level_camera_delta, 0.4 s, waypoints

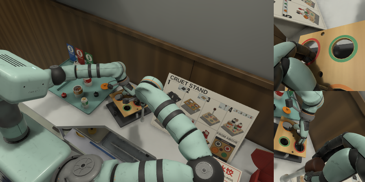R 26 672 555, 0 100 0, -2 0 100, 22, tips 13 20 105, 18 55 106, 3 55 106. L -42 890 742, -18 98 -3, -94 -16 29, 46, tips 13 -8 104, 18 -69 105, 3 -66 105. Base. Camera 1765, 0 74 68, 100 0 0

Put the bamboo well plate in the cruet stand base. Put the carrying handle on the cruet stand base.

R500500500500501501486t502521494i499486496m500493498 L500507500500500499484t502484498i499512499m500502500 B500500500
